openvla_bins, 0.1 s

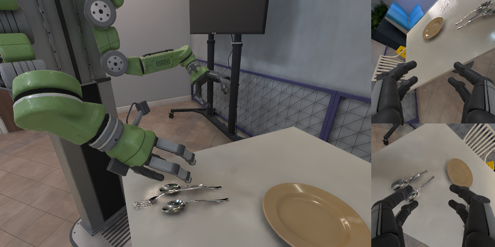R -25 97 417, 65 50 57, 72 -16 -68, 74, tips 18 -49 147, 18 41 147, -18 41 147, -18 -41 147. L 119 -109 786, 49 78 -39, -78 59 21, 75, tips 18 49 147, 18 -41 147, -18 -41 147, -18 41 147. Camera 428, -4 -90 -43

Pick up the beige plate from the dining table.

138 129 128 121 125 123 114 128 131 128 128 125 128 128 125 128 128 131 128 131 129 122 127 137 117 116 128 126 128 128 129 128 128 129 128 128 127 128
